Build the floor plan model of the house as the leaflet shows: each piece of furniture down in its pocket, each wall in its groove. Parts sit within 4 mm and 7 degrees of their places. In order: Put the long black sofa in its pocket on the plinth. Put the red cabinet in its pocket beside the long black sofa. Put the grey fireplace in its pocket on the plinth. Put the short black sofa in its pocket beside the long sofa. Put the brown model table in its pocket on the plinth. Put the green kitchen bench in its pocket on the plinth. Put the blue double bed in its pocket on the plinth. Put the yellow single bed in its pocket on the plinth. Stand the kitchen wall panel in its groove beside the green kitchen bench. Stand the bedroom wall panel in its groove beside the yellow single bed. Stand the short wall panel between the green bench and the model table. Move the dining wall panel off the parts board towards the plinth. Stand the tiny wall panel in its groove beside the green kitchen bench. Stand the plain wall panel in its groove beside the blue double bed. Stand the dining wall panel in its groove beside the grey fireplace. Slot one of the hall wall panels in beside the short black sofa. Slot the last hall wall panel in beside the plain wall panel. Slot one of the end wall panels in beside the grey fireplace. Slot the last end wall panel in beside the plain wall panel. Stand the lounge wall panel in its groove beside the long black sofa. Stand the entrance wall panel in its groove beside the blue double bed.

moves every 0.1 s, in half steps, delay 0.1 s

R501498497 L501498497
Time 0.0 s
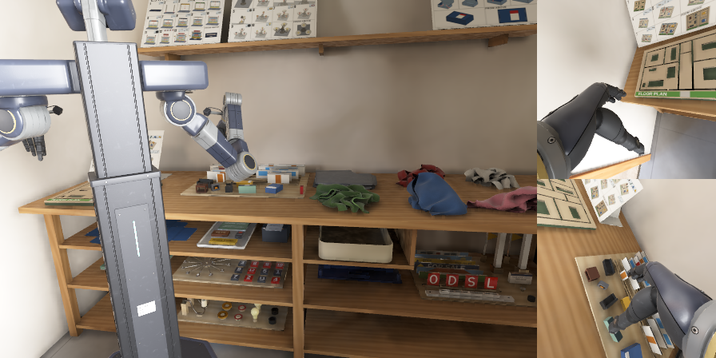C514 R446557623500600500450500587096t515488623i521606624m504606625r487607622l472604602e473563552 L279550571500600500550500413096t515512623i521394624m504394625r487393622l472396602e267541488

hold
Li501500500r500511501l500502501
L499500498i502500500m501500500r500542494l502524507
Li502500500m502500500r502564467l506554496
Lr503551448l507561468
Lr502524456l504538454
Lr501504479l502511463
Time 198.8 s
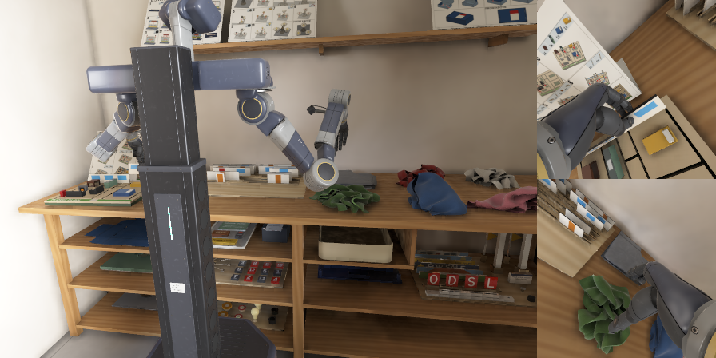C514 R564557585500600500517500598096t515488623i521606624m504606625r487607622l472604602e540563513 L336583673498598478485478403001t515461624i524446626m505446625r490457556l478458551e333546584

hold
hold
hold
L503492496511500499500e494508480
L503486494521502498500
L501492493518502500500t501485495i498510496
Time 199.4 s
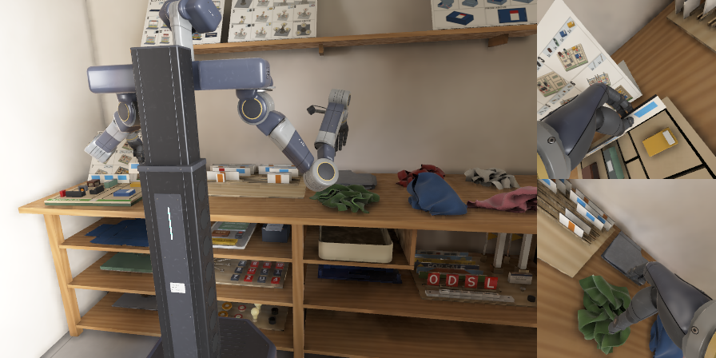C514 R564557585500600500517500598096t515488623i521606624m504606625r487607622l472604602e540563513 L336582673499599484485484402001t515461624i524446626m505446625r490457556l478458551e332546582

L498504496
L500514500
L502520499
L497532499t502483494
L493540499
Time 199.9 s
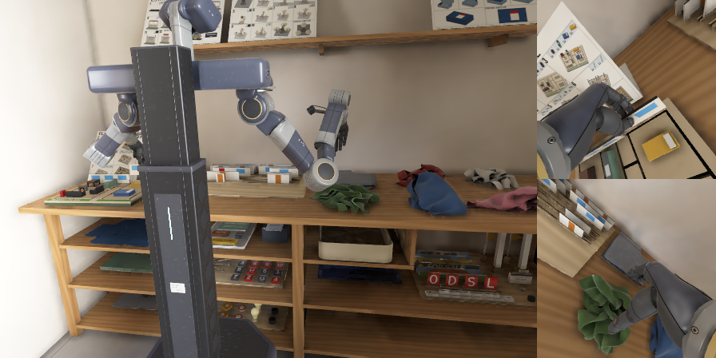C514 R564557585500600500517500598096t515488623i521606624m504606625r487607622l472604602e540563513 L336585673499599489484489402001t514462624i524447625m505447625r490457556l478458551e332550578

L495540498
L495536498
L496524497
L499514498
L500506500
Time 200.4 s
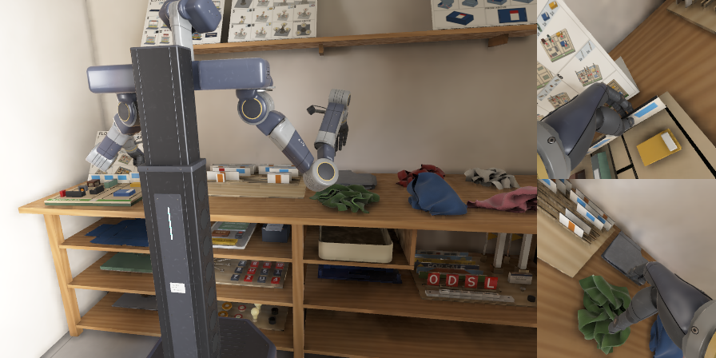C514 R564557585500600500517500598096t515488623i521606624m504606625r487607622l472604602e540563513 L335595673499599489484489402001t515462624i524446625m505447625r490457556l478458551e335554577

L500506500
L499506503
L501506506
L501506506
L499506503504498498500
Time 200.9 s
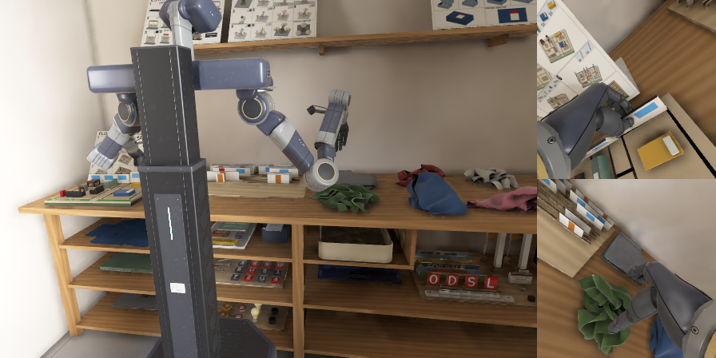C514 R564557585500600500517500598096t515488623i521606624m504606625r487607622l472604602e540563513 L335595674498599489484489402001t514462624i524446625m505446625r490457556l478458551e335554578

L499502494514500497500
L498498483523500497500e502532453
L498502479525500496500
L498504479523500497500
L501504484517500498500
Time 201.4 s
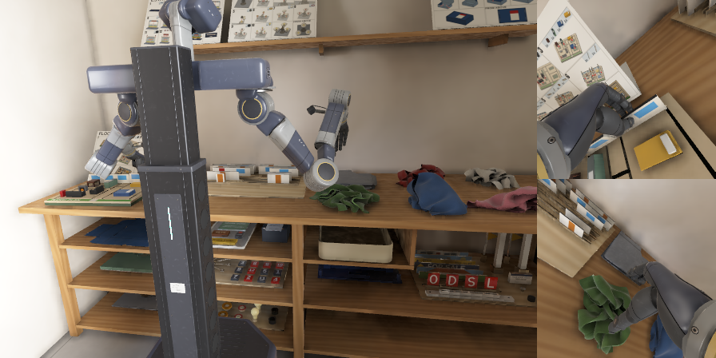C514 R564557585500600500517500598096t515488623i521606624m504606625r487607622l472604602e540563513 L335596672501600505484505401001t515462624i524446625m505447625r490457556l478458551e336560570

L502502490511500499500
hold
hold
hold
L498502496
Lt500487496i498508497m501506497
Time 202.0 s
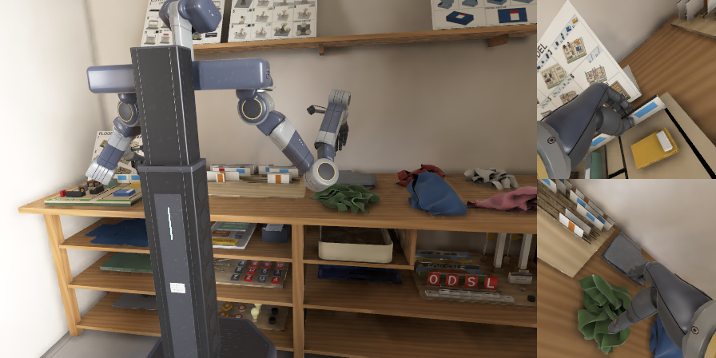C514 R564557585500600500517500598096t515488623i521606624m504606625r487607622l472604602e540563513 L335597671502599512485512402001t515462624i524446625m505447625r490457556l478458551e339564565

Lt500496499i499503499m500502499
Lt500501500i500499500m500499500
Lt500502500i500498500m499498500
Lt500503500i500497500m499497500
Lt500504500i500496500m499496500
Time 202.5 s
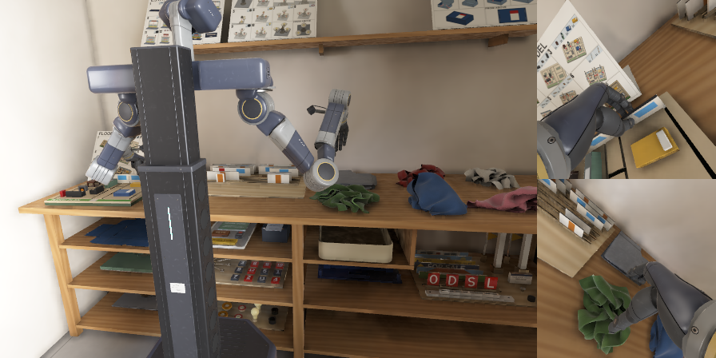C514 R564557585500600500517500598096t515488623i521606624m504606625r487607622l472604602e540563513 L335597670502599512485512402006t514465624i524444625m505444625r490457556l478458551e339564564

hold
Lt500501500i500496500m501497500r500502504l500502504
Lm502498500r500501504l500501503
Lm502498500r500502507l501502506
L500496500l501500503
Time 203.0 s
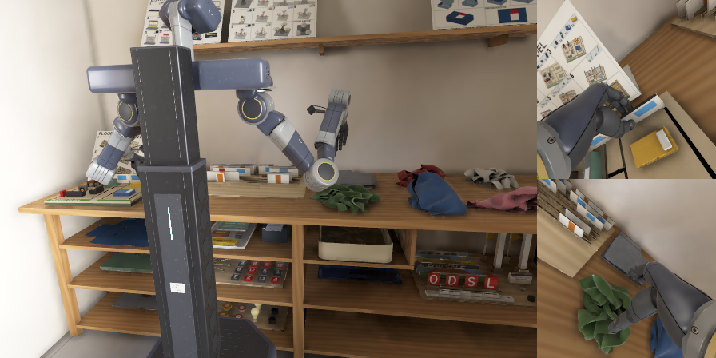C514 R564557585500600500517500598096t515488623i521606624m504606625r487607622l472604602e540563513 L335597670502599512485512402012t514467624i524439625m506440625r490458559l478460554e339564564

L500484500r500500504l500500503
L502468499m500499500r500500502l500500502
L519448497497500499500r500500502
L542436494
L572450491t501501500r500500502l501500501e498496505
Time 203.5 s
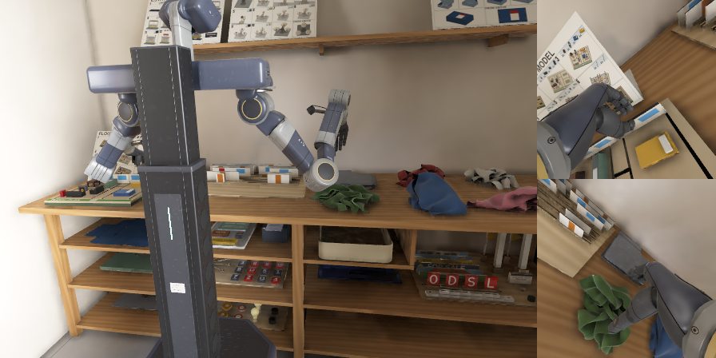C514 R564557585500600500517500598096t515488623i521606624m504606625r487607622l472604602e540563513 L337589670502599511485511402013t514467624i524439625m506439625r490459565l478460558e338563566

L595474488498502501500
L604490488
L607496489l500501501
L609500488497502499500
L607500489e521508523
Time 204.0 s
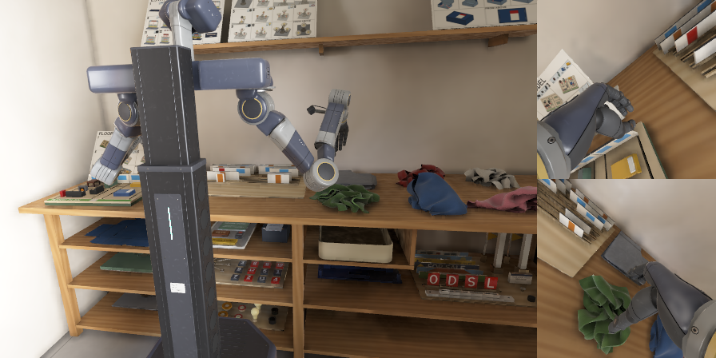C514 R564557585500600500517500598096t515488623i521606624m504606625r487607622l472604602e540563513 L365583667502600510484510402014t515468624i524439625m506439625r490459566l479461560e342566567

L604500488497500499500e519504526
L604498488497500499500e524504533
L606498487498502501500e529502537
L607498489498502501500e529498541
L607498489e532496547
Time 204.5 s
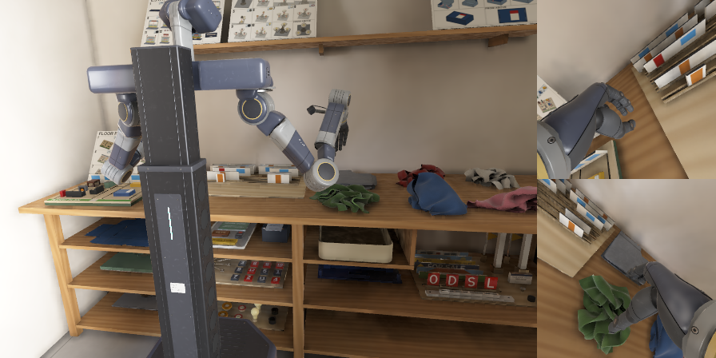C514 R564557585500600500517500598096t515488623i521606624m504606625r487607622l472604602e540563513 L395583664501600507483507402014t515468624i524439625m506439625r490459566l478461560e348567575

L606498487497502499500e535494549
L604498488e541490551
L604500488e545486551
L604500488498500501500
L604498488
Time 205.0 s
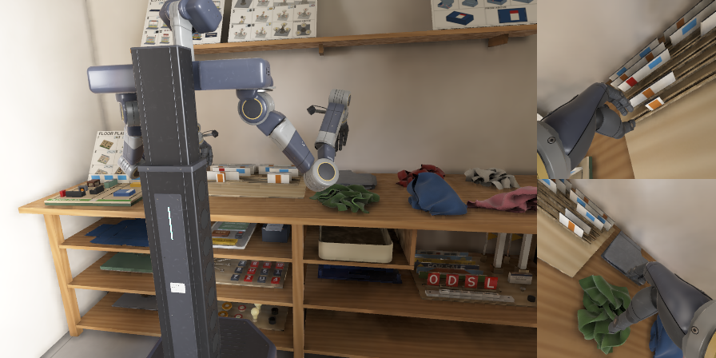C514 R564557585500600500517500598096t515488623i521606624m504606625r487607622l472604602e540563513 L425583661501600505482505402014t515468624i524439625m506439625r490459566l478461560e359565588

L604498488497502499500
L604498488e566476549
L605498489e569472545
L604498488500502500500e577472538
L604498488497502499500e582470531
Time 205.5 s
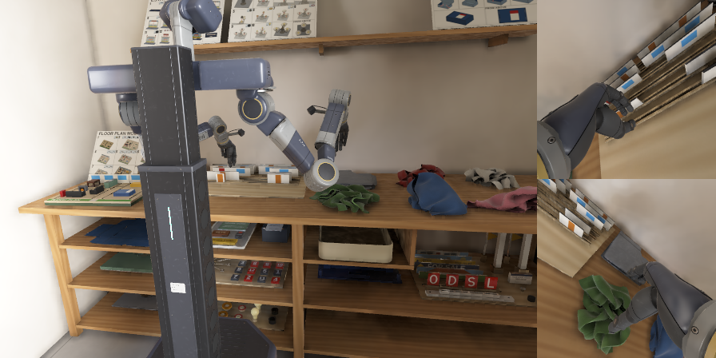C514 R564557585500600500517500598096t515488623i521606624m504606625r487607622l472604602e540563513 L458583658500600503481503402014t515468624i524439625m506439625r490459566l478461560e381558604

L604498488e586468525
L604498488499500498500e586466518
L603498486
L604496488499502498500
L604498488498502501500
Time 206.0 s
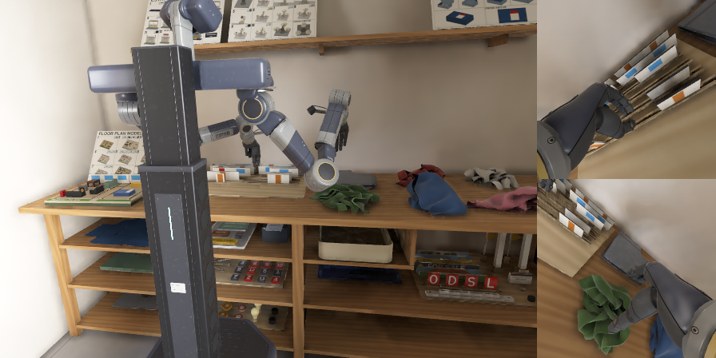C514 R564557585500600500517500598096t515488623i521606624m504606625r487607622l472604602e540563513 L488583654500600501480501402014t515468624i524439625m506439625r490459566l478461560e407548608

L597502487
L587506488499500498500
L560512493
L532514497
L509510500
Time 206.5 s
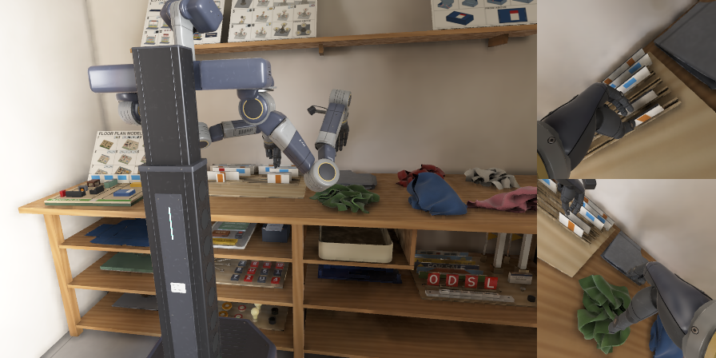C514 R564557585500600500517500598096t515488623i521606624m504606625r487607622l472604602e540563513 L508586652500600499480499402014t515468624i524439625m506439625r490459566l478461560e425540603

L500502500
hold
hold
L496498497500502500500
hold
L496512502
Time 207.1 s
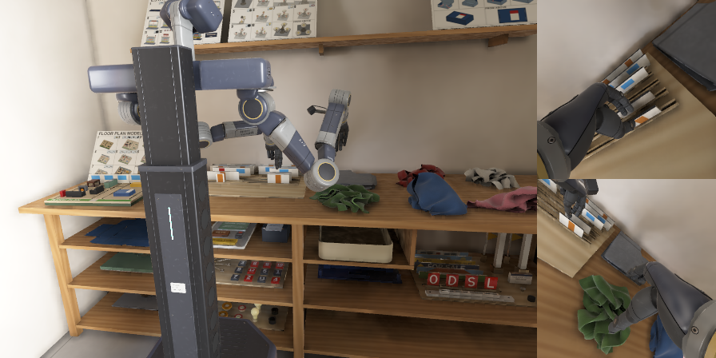C514 R564557585500600500517500598096t515488623i521606624m504606625r487607622l472604602e540563513 L509586652500600499479499402014t515468624i524439625m506439625r490459566l478461560e427540602

L499536507
L500546509
L499540503502500499500
L497532499
L496524497
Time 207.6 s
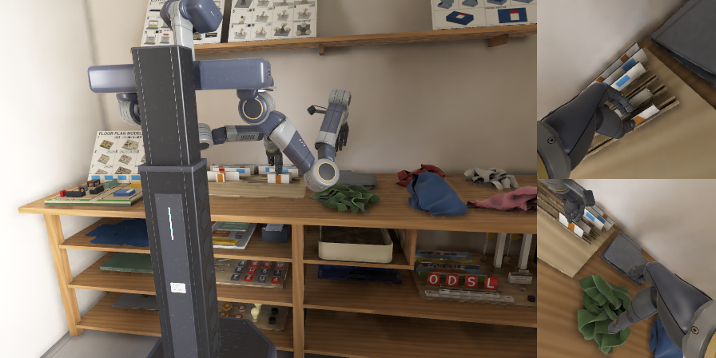C514 R564557585500600500517500598096t515488623i521606624m504606625r487607622l472604602e540563513 L509595654500600500479500402014t515468624i524439625m506439625r490459566l478461560e428541600

L497512499
hold
hold
Lt500496500i500504500m500504500
Lt500495500i500505500m500505500
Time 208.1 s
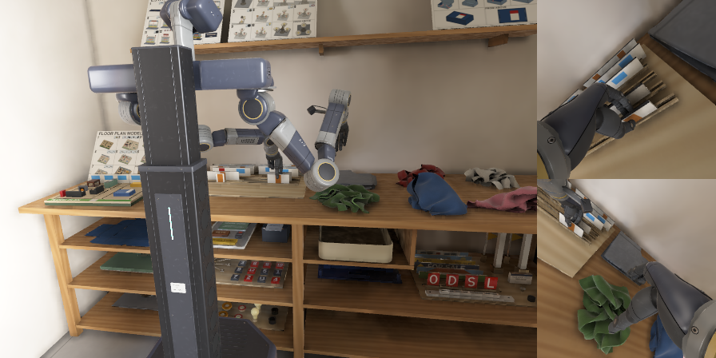C514 R564557585500600500517500598096t515488623i521606624m504606625r487607622l472604602e540563513 L509599654500600500479500402014t515468624i524439625m506439625r490459566l478461560e428542600

Lt500495500i500505500m500505500
Lt500495500i500506500m500505500
Lt500495500i500506500m500505500
Lt499500500i500501500m500506500
Lt500492497i499504498m500503498r500500499l501500499
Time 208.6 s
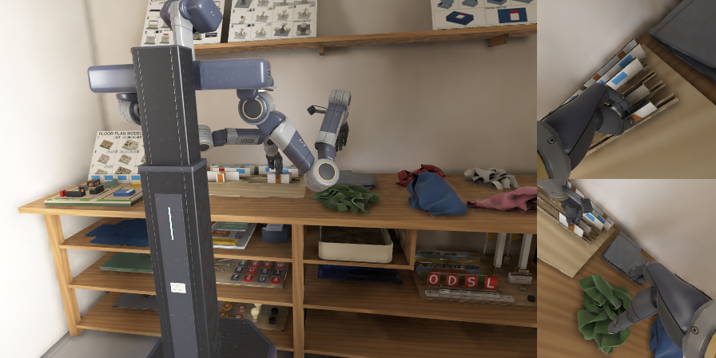C514 R564557585500600500517500598096t515488623i521606624m504606625r487607622l472604602e540563513 L509599654500600500479500402003t515463625i524445626m506445626r490459566l478461560e428542600

Lt501484494i498507497m500505496r500500497l501500497
Lt502478491i498509496m499507495
Lr500500497l501500497
Li497510496m499509496r500500497l501499497
Lt502481493i497511496
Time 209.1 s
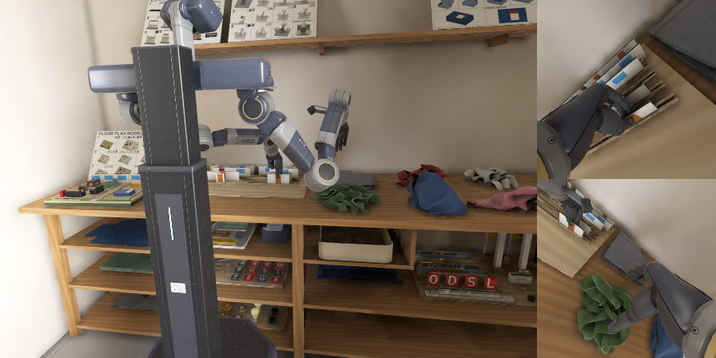C514 R564557585500600500517500598096t515488623i521606624m504606625r487607622l472604602e540563513 L509599654500600500479500402001t515461624i524446626m506446625r490460563l479461556e428542600

Lr500500497l500500498
Lm499509495r500500497l500500498
hold
L496498497r500499497l500499498
L495498496
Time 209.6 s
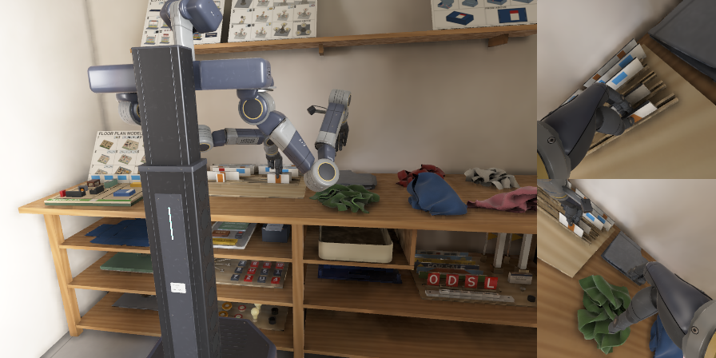C514 R564557585500600500517500598096t515488623i521606624m504606625r487607622l472604602e540563513 L509599654500600500479500402001t515462624i524446626m506446625r490460559l479461553e428542600

Le500494504
hold
L497498499i498510496r500499499l500499499
hold
L496490497
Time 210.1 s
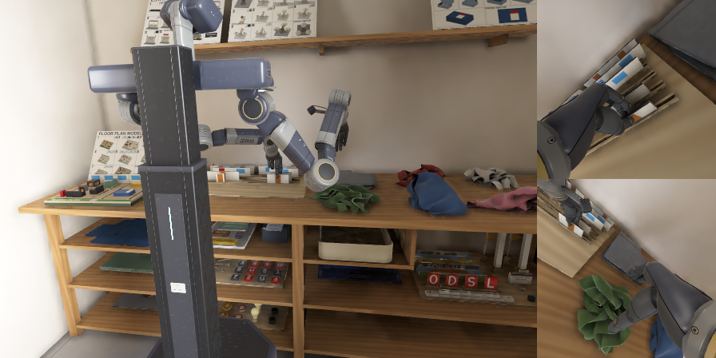C514 R564557585500600500517500598096t515488623i521606624m504606625r487607622l472604602e540563513 L508599653500600500479500402001t515462624i524446626m506446625r490459557l478459552e428542600

L496474497m500508496r499499499l500499500
L497450499
L497424499
L482416500501496502500
L456422507503486501500
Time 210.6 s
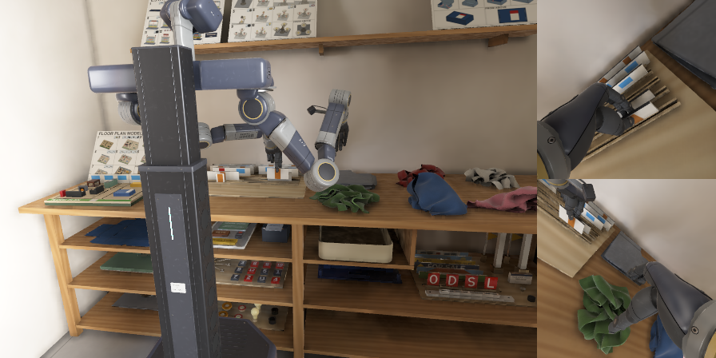C514 R564557585500600500517500598096t515488623i521606624m504606625r487607622l472604602e540563513 L508588654500600500479500402001t515462624i524446626m507446625r489457556l478458551e427540603

L431442514502480499500
L407470522502482499500e436514529
L395490524501482502500
L392498523501480502500
L393500520503478501500
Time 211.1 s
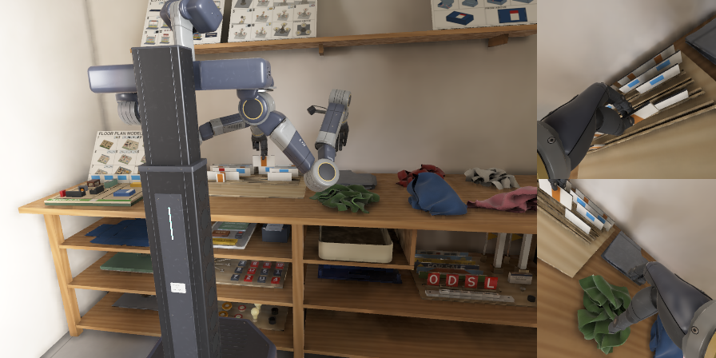C514 R564557585500600500517500598096t515488623i521606624m504606625r487607622l472604602e540563513 L489575659500600503495503400001t515462624i524446626m507446625r489457556l478458551e412542610

L393500520503478501500
L395500519503478501500e433520502
L393500520503476501500e436516500
L392500519503476501500e440520493
L394500518503478501500e441520491
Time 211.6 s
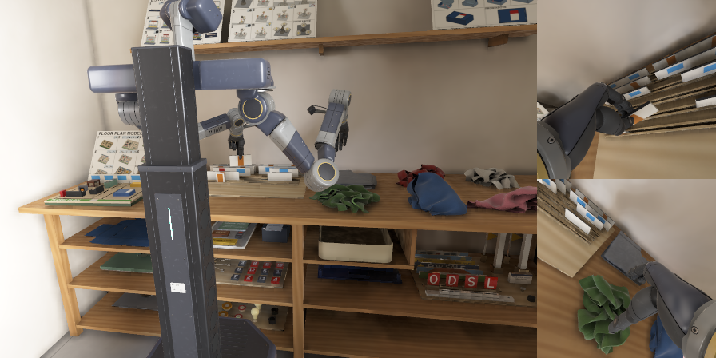C514 R564557585500600500517500598096t515488623i521606624m504606625r487607622l472604602e540563513 L460575665499600505516506401001t515462624i524446626m507446625r489457556l478458551e393549610

L395498515504478503500e443516487
L394500513502478504500t503480492e447516485
L394500513503478501500e448514482
L395500511503478501500e449514480
L394498509504478503500e452512478
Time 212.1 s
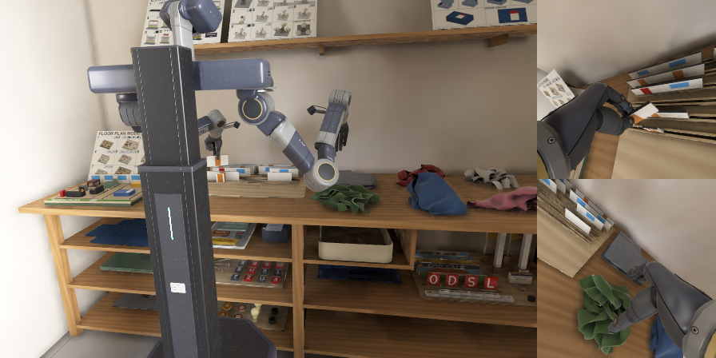C514 R564557585500600500517500598096t515488623i521606624m504606625r487607622l472604602e540563513 L430576670497600508537508407001t515462624i524446626m507446625r489457556l478458551e376555606

L393498507502476504500e454512477
L393498507502476504500e456510476
L394500504503478501500e456510473
L394498502503478501500e458510472
L394498500502478504500e461508473
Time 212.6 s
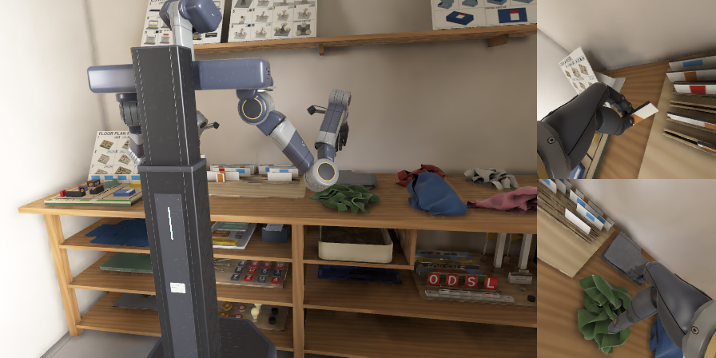C514 R564557585500600500517500598096t515488623i521606624m504606625r487607622l472604602e540563513 L398575673494599510558512419001t515462624i524446626m507446625r489457556l478458551e361559597

L393498498502478504500e464506474
L393498495504476503500e465504473
L395498494504476503500
L394498493502478504500
L393500491502478504500
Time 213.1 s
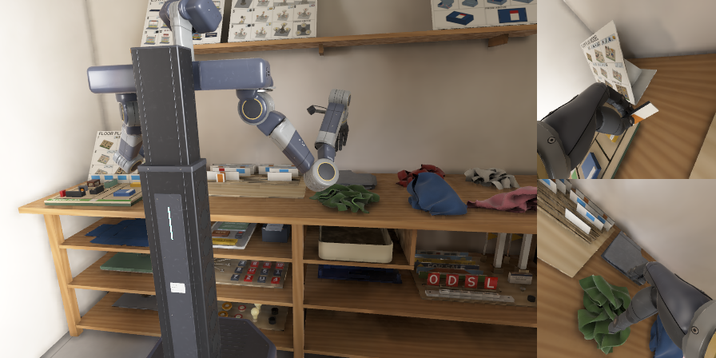C514 R564557585500600500517500598096t515488623i521606624m504606625r487607622l472604602e540563513 L368575672489599510574515434001t515462624i524446626m507446625r489457556l478458551e351560589

L395500490502478504500e472498477
L394498488502478504500e471494479
L393498486502478504500e475494479
L395498485502478504500e476494481
L396498483502476504500e478492484
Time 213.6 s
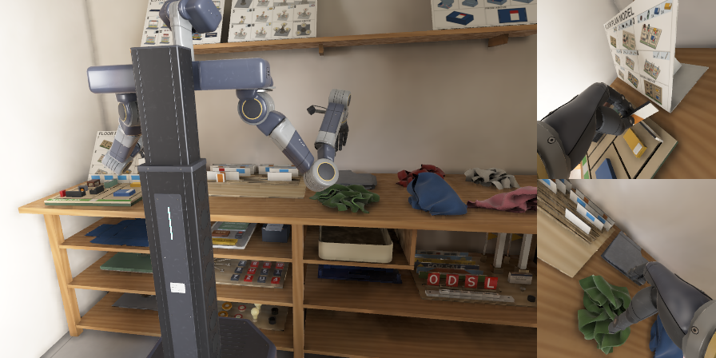C514 R564557585500600500517500598096t515488623i521606624m504606625r487607622l472604602e540563513 L341575670485598509584518449001t515462624i524446626m507446625r489457556l478458551e345560584

L396498483502476504500e479492486
L396498483502478504500e480490488
L398498482502480504500e479488491
L397498480502482504500e479486491
L399504481501482502500e482486491
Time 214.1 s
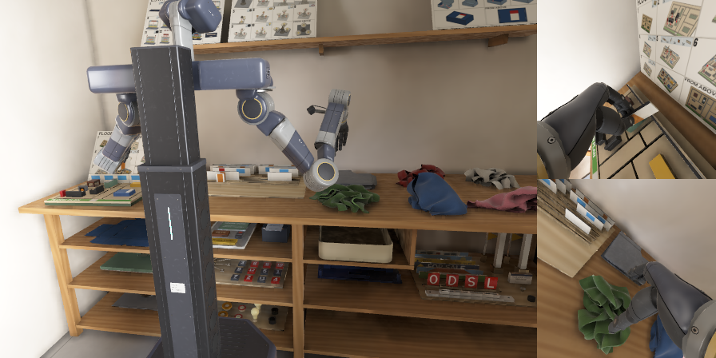C514 R564557585500600500517500598096t515488623i521606624m504606625r487607622l472604602e540563513 L312575665480598506593521469001t515462624i524446626m507446625r489457556l478458551e339557580

L407512483501482502500e485486497
L429518486502484504500t504480492e491492500
L459522490502488504500e499498503
L484518495501492502500
L496508497501496502500
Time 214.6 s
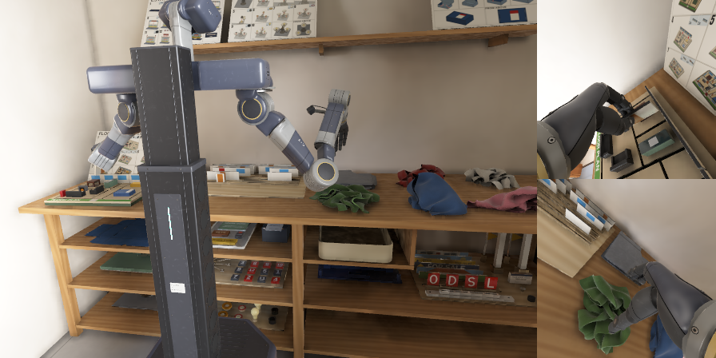C514 R564557585500600500517500598096t515488623i521606624m504606625r487607622l472604602e540563513 L290579662478597503596522484001t516462624i524446626m507446625r489457556l478458551e336554579

hold
hold
hold
hold
L504498498
L504498500
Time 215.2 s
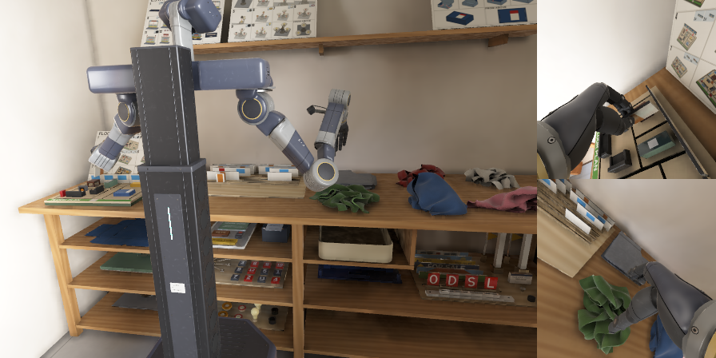C514 R564557585500600500517500598096t515488623i521606624m504606625r487607622l472604602e540563513 L289580661477597503596523486001t516462624i524446626m507446625r489457556l478458551e336555579

hold
hold
hold
L500504491503496501500
L500508487504494500500
L501508488503496501500
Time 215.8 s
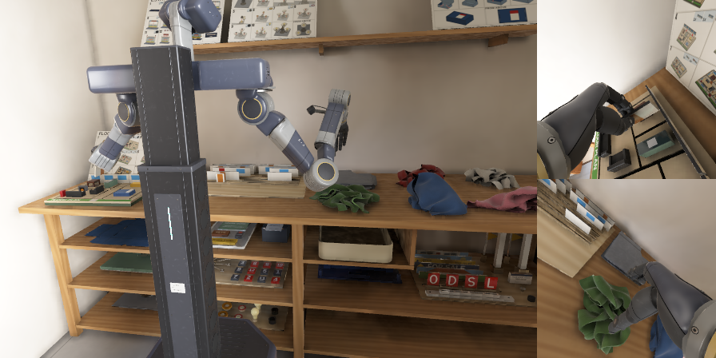C514 R564557585500600500517500598096t515488623i521606624m504606625r487607622l472604602e540563513 L290581661477597504596523487001t516462624i524446626m507446625r489457556l478458551e337555579

L500508496
L499514498
L499520498
L500530500
L501542502
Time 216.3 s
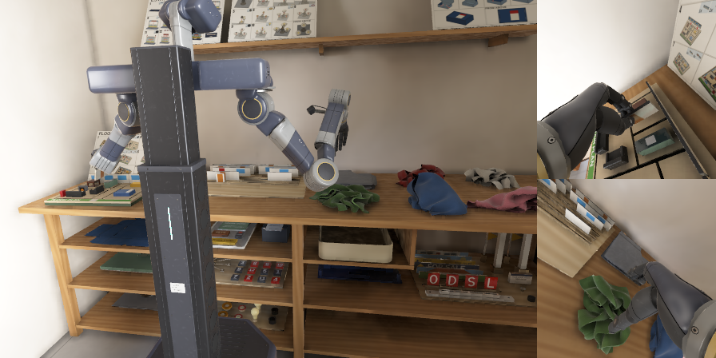C514 R564557585500600500517500598096t515488623i521606624m504606625r487607622l472604602e540563513 L290585660476597504596524489001t516462624i524446626m507446625r489457556l478458551e338557578

L502542504
L502534504
L501524502
L501514497
L501506497
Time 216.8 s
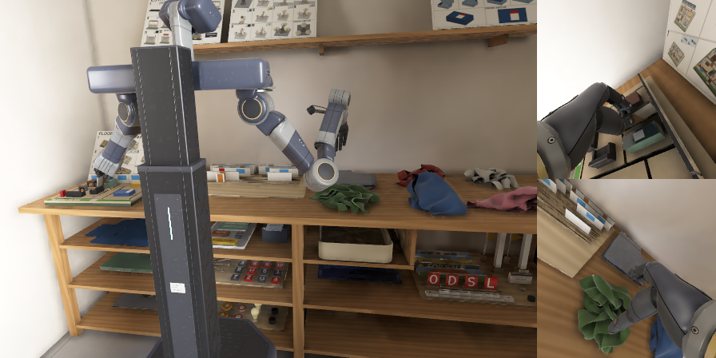C514 R564557585500600500517500598096t515488623i521606624m504606625r487607622l472604602e540563513 L290595661476597504596524489001t516462624i524446626m507446625r489457556l478458551e340560578

L503504496
L505504497
L505504497
L506500499499500498500
L505500497500500496500
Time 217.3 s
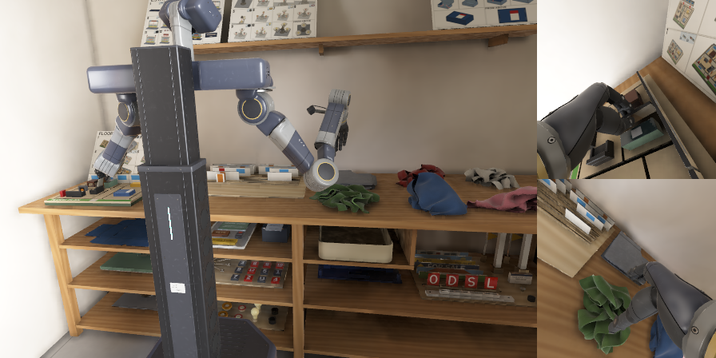C514 R564557585500600500517500598096t515488623i521606624m504606625r487607622l472604602e540563513 L291596661476597504596524489001t516462624i524446626m507446625r489457556l478458551e341560577

L497500499500500487500
L488498499497500477500e484476513
L483500502496500475500
L479502502497500477500
L486502503498500483500
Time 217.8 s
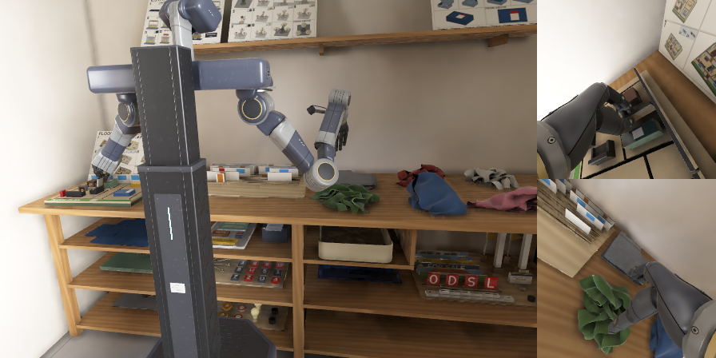C514 R564557585500600500517500598096t515488623i521606624m504606625r487607622l472604602e540563513 L289597661493600502599507489001t516462624i524446626m507446625r489457556l478458551e338555581

L492500502500500491500
L497500499
hold
hold
hold
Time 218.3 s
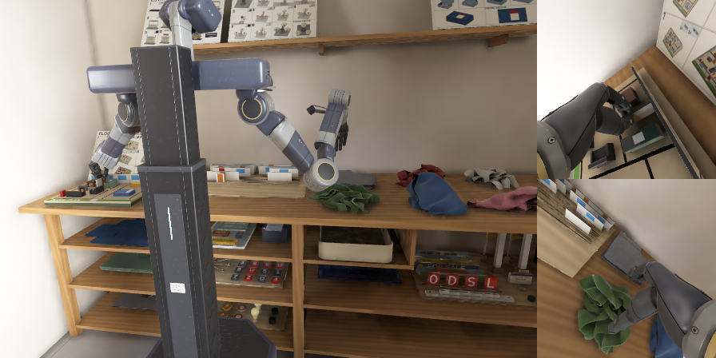C514 R564557585500600500517500598096t515488623i521606624m504606625r487607622l472604602e540563513 L288597662499600501599501488001t516462624i524446626m507446625r489457556l478458551e337553582

hold
L499498494
L499498489
hold
L500500496t503485495i498507497m499507497
Lt501495498i499502499m499502499
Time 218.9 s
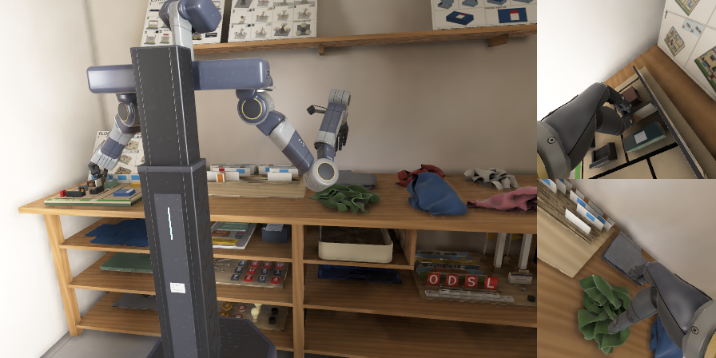C514 R564557585500600500517500598096t515488623i521606624m504606625r487607622l472604602e540563513 L287597661499600501599501489001t516462624i524446626m507446625r489457556l478458551e337554581

Lt500501500i500499500m500499500
Lt500502500i500498500m500498500
Lt500503500i500497500m501497500
L499500498t500504500i500496500m500496500
Lt500504500i500495500m500495500r500500503l501502503
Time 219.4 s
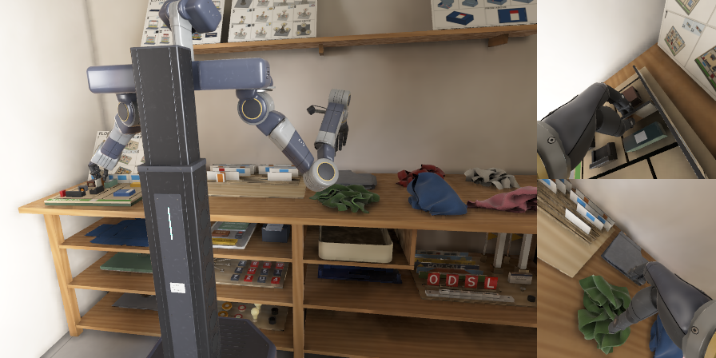C514 R564557585500600500517500598096t515488623i521606624m504606625r487607622l472604602e540563513 L287597660499600501599501489007t516465624i524443626m507443625r489457556l478458551e337554581

Lt500502500m499497500r500501504l500501503
Lt499500500r501502507l500501504
Lr500501504l500501502
L500496500r500499503l501502504
L502484499r500500502
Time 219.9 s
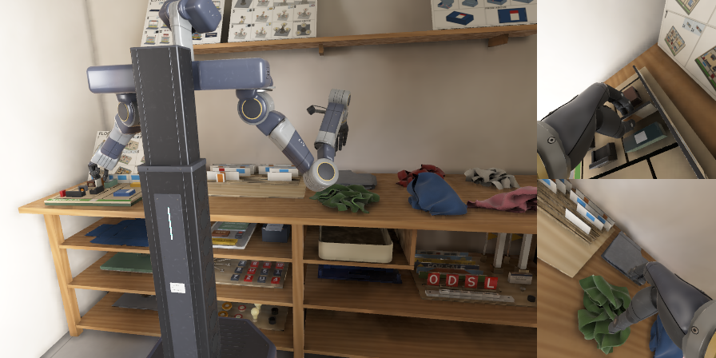C514 R564557585500600500517500598096t515488623i521606624m504606625r487607622l472604602e540563513 L287597661499600501599501489013t515467624i524439626m506439625r490459563l478460556e337554581

L504466498500502500500m500499500r500500502l501501504
L518448500500512500500t500501500l501500502
L539438502500522500500r500500501
L569452506500526500500r500501501e500508487
L596474510499526498500e509516491
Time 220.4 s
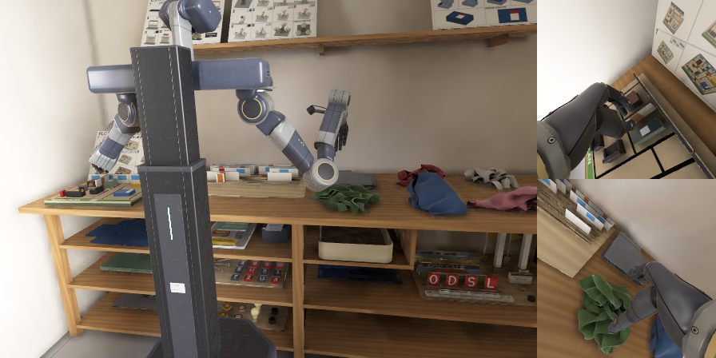C514 R564557585500600500517500598096t515488623i521606624m504606625r487607622l472604602e540563513 L296585662499600502597502475014t515468624i524439626m506438625r490459565l479461559e336555579

L606490512497528499500r500501501e517524493
L609498513498532501500e520524494
L609500513500534500500
L609500513499534498500
L609500513499534498500
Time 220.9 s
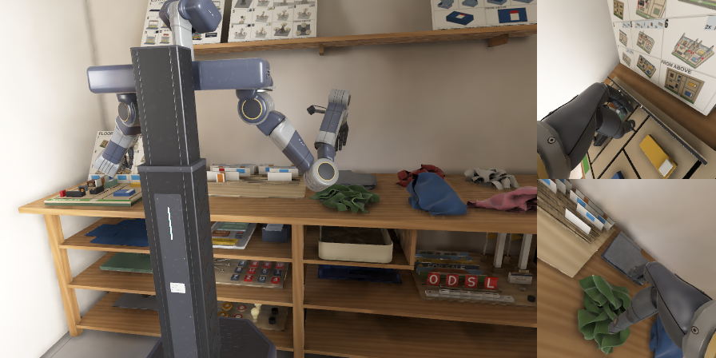C514 R564557585500600500517500598096t515488623i521606624m504606625r487607622l472604602e540563513 L324584665499600501586502450014t515468624i524439626m506438625r490460566l479461559e340560577

L609500513499534498500e517510507
L609500513499534498500e515504510
L609500513499534498500e516504514
L608500511499534498500e518504517
L606498512500534500500e518500522
